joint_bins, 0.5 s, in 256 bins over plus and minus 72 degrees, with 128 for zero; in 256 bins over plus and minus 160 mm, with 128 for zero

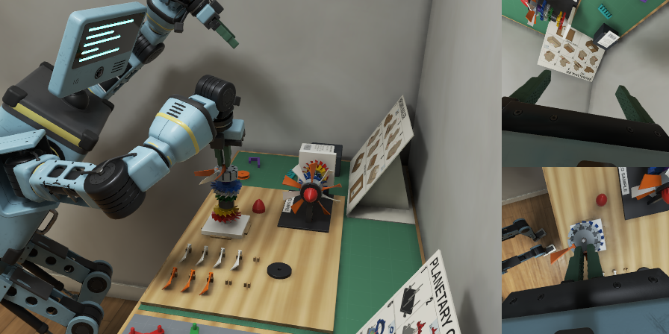R joints 137 48 -69 88 -73 101 -25, 561 -248 1012, 11 33 -94, 95 -31 0, 8. L joints 166 5 -72 56 -104 102 -131, 603 48 1267, 71 0 -71, 0 100 0, 110. Torso joints 259. Base. Camera 493 -1432 1503, 11 91 -39, 99 -11 2

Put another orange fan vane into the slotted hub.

126 130 128 132 126 125 133 0 128 128 128 128 128 128 128 255 128 128 128 128
